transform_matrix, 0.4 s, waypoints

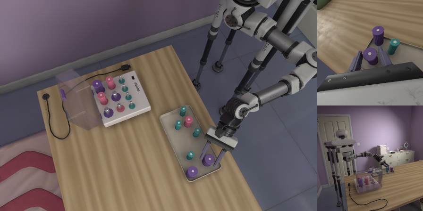R 769 337 59, 78 25 -58, 30 -95 0, 46. Base. Camera 1021 330 959, -27 -29 -92, -73 68 0
matrix: 0.553 0.298 0.778 0.769 0.169 -0.954 0.246 0.337 0.816 -0.005 -0.578 0.059; gripper: 0.046
base: 0.000 0.000 0.000

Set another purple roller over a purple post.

matrix: 0.553 0.298 0.778 0.769 0.169 -0.954 0.246 0.337 0.816 -0.004 -0.578 0.059; gripper: 0.000
